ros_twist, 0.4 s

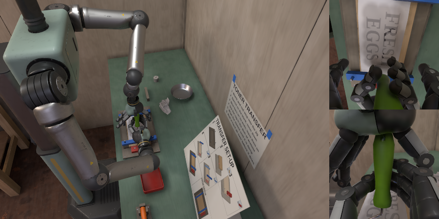R 334 0 122, -9 99 9, 100 9 -1, 7, tips 0 -14 145, 23 11 147, 0 11 146, -23 11 147. L 332 1 104, 0 -1 -100, 100 2 0, 120, tips 0 69 145, 23 -101 131, 0 -68 147, -23 -102 129. Base. Camera 343 -834 1108, 11 66 -74, 98 -20 -2

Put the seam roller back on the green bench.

right_twist: {linear: {x: -0.001, y: -0.002, z: 0.000}, angular: {x: 0.00, y: 0.00, z: 0.00}}
right_gripper: {position: 0.006}
right_thumb: {thumb_x: 0.000, thumb_y: 0.003, thumb_z: 0.000}
right_index: {index_x: 0.000, index_y: 0.000, index_z: 0.000}
right_middle: {middle_x: 0.000, middle_y: 0.000, middle_z: 0.000}
right_ring: {ring_x: 0.000, ring_y: 0.000, ring_z: 0.000}
left_twist: {linear: {x: 0.000, y: -0.001, z: 0.000}, angular: {x: 0.00, y: 0.00, z: 0.00}}
left_gripper: {position: 0.120}
left_thumb: {thumb_x: 0.000, thumb_y: 0.000, thumb_z: 0.000}
left_index: {index_x: 0.000, index_y: 0.000, index_z: 0.000}
left_middle: {middle_x: 0.000, middle_y: 0.000, middle_z: 0.000}
left_ring: {ring_x: 0.000, ring_y: 0.000, ring_z: 0.000}
cmd_vel: {linear: {x: 0.000, y: 0.000}, angular: {z: 0.000}}
